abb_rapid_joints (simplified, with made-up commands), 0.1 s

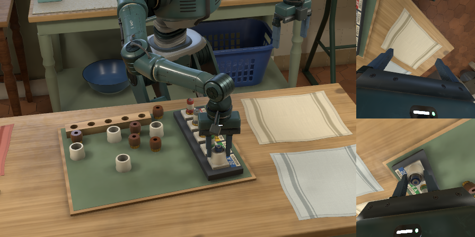R joints 76 33 -67 51 -108 94 49, 608 -319 897, 1 0 -100, -55 -83 -1, 41. L joints 108 23 -91 87 -74 97 -116, 473 75 1073, 0 0 -100, 0 100 0, 110. Torso joints 373. Base. Camera 1545 -1115 1849, -67 48 -56, 59 81 -2
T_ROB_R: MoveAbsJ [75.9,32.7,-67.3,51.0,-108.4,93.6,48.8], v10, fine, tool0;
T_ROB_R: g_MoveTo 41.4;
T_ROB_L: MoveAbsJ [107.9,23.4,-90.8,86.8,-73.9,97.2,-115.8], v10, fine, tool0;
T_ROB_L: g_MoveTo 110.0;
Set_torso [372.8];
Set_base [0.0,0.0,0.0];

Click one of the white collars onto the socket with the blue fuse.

T_ROB_R: MoveAbsJ [75.2,31.7,-67.7,48.9,-108.5,92.7,47.9], v100, fine, tool0;
T_ROB_R: g_MoveTo 31.4;
T_ROB_L: MoveAbsJ [107.8,23.1,-90.8,86.1,-73.9,97.3,-116.1], v30, fine, tool0;
Set_torso [372.0];
Set_base [-0.2,0.0,0.0];
